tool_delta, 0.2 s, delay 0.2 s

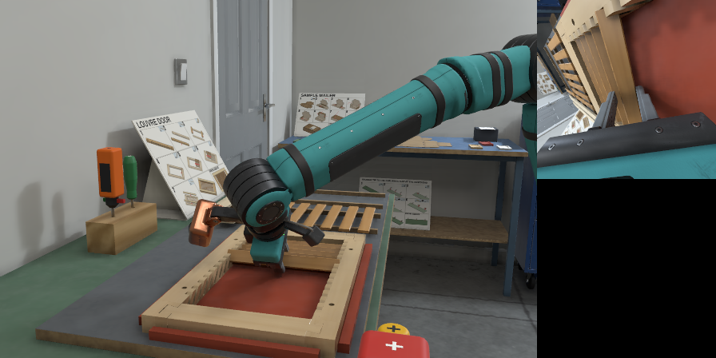R 23 338 926, 18 71 68, -19 70 -69, 33. Camera 387, 0 20 98, 100 0 0

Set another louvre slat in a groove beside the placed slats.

R499493480499499499500
